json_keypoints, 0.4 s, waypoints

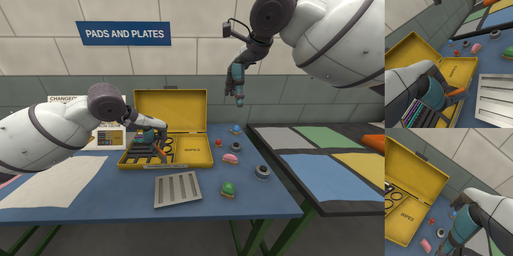R 738 -153 1173, 0 0 -100, 100 0 0, 119, tips 21 -14 152, 30 130 154, 6 130 155. L 679 139 976, 2 -1 -100, -78 63 -2, 0, tips 21 -45 153, 24 -70 154, 9 -55 79. Base. Camera 257 0 1302, 88 0 -48, 0 -100 0
{"right": {"points": [738.5, -153.4, 1293.2, 669.0, -153.4, 1173.2, 808.0, -153.4, 1173.2], "thumb": [21.3, -13.5, 151.9], "index": [30.0, 129.5, 153.6], "middle": [5.7, 130.2, 154.5]}, "left": {"points": [675.8, 140.4, 1096.3, 670.7, 145.7, 976.1, 686.3, 133.2, 976.6], "thumb": [21.2, -45.1, 152.7], "index": [24.4, -69.6, 154.5], "middle": [9.0, -55.1, 78.8]}, "base": [0.0, 0.0, 0.000]}

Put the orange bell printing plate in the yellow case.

{"right": {"points": [738.2, -153.6, 1293.4, 668.7, -153.6, 1173.4, 807.7, -153.6, 1173.4]}, "left": {"points": [743.0, 213.8, 1096.5, 738.2, 215.6, 976.2, 757.7, 211.2, 977.0], "thumb": [23.4, -59.3, 148.2], "index": [27.2, -55.5, 149.3], "middle": [9.0, -55.1, 78.6]}}
